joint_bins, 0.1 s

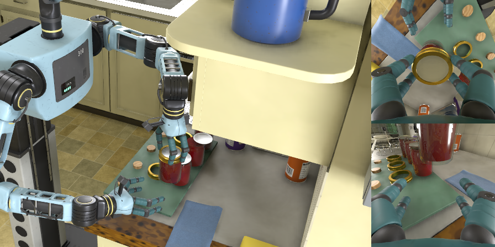R joints -11 32 -3 107 102 -51 13, 463 -150 57, 48 85 -22, 87 -50 0, 89, tips 19 -53 131, 19 53 131, -19 52 131, -19 -52 131. L joints 92 -9 -81 53 -94 98 -159, 503 -91 193, 0 0 -100, -74 67 0, 58, tips 19 36 131, 19 -38 131, -19 -39 131, -19 36 131. Torso joints 783. Base. Camera 905 -1123 1041, -28 78 -56, 93 37 7

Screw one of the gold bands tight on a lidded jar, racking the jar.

111 125 129 144 116 144 134 203 128 128 128 128 128 128 128 128 128 128 128 128 126 147 131 148 128 131 157 98 128 128 128 128 128 128 128 128 128 128 128 128 128 128 128 128
